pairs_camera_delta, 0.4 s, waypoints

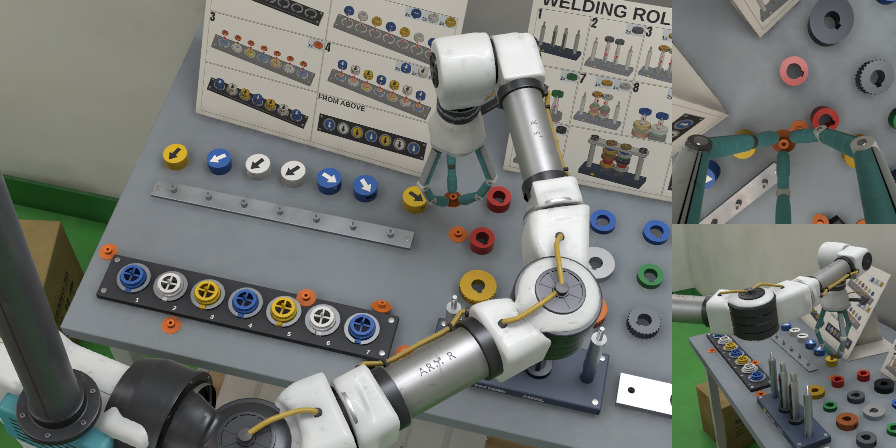R 179 -43 1701, 5 56 83, 6 82 -56, 16, tips 0 -13 198, 13 7 198, -14 7 198. Base. Camera 1468, -4 -56 -83

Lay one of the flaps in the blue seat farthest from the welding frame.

position x=-176 y=+35 z=-14 rotation rx=-0.4 ry=-2.9 rz=-2.8 grip=-15 thumb thumb_x=+0 thumb_y=+7 thumb_z=-2 index index_x=-12 index_y=-6 index_z=-4 middle middle_x=+12 middle_y=-5 middle_z=-4 | base forward=+0 left=+0 turn_left=+0.0
